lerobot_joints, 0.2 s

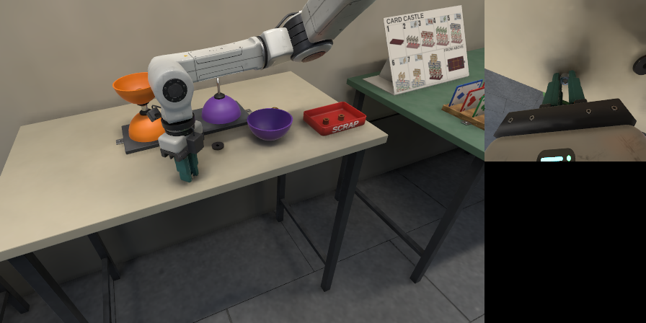R joints 17 53 -102 104 -128 89 52, 578 279 15, 0 0 -100, 64 -77 0, 17. Torso joints 547. Base. Camera 20 346 461, 74 -27 -61, -38 -93 -5
{"j1.pos": 16.7, "j2.pos": 53.3, "j3.pos": -102.0, "j4.pos": 103.6, "j5.pos": -128.3, "j6.pos": 88.7, "j7.pos": 51.7, "grip.pos": 18, "t1.pos": 546.9, "forward.pos": 0.0, "left.pos": 0.0, "turn_left.pos": 0.0}

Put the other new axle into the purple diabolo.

{"j1.pos": 16.8, "j2.pos": 53.5, "j3.pos": -101.8, "j4.pos": 104.0, "j5.pos": -128.0, "j6.pos": 89.0, "j7.pos": 51.8, "grip.pos": 0, "t1.pos": 546.9, "forward.pos": 0.0, "left.pos": 0.0, "turn_left.pos": 0.0}
